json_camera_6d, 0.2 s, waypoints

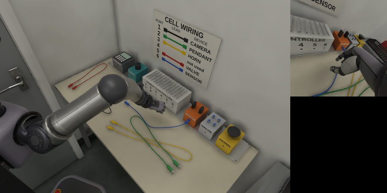R 70 66 1035, 6 41 91, 99 10 -11, 12, tips 13 22 105, 13 57 105, 6 36 62, -8 34 55. Base. Camera 905, -1 -69 -72
{"arm": {"position": [0.070, 0.066, 1.035], "rotation": [0.139, -0.906, 0.399, 0.989, 0.103, -0.111], "gripper": 0.012, "thumb": [0.013, 0.022, 0.105], "index": [0.013, 0.057, 0.105], "middle": [0.006, 0.036, 0.062], "ring": [-0.008, 0.034, 0.055]}, "base": [0.000, 0.000, 0.000]}

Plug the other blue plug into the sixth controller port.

{"arm": {"position": [0.020, 0.046, 1.060], "rotation": [-0.154, -0.906, 0.395, 0.987, -0.121, 0.109], "gripper": 0.012, "thumb": [0.013, 0.022, 0.105], "index": [0.013, 0.056, 0.105], "middle": [0.005, 0.037, 0.062], "ring": [-0.008, 0.034, 0.055]}, "base": [0.000, 0.000, 0.000]}
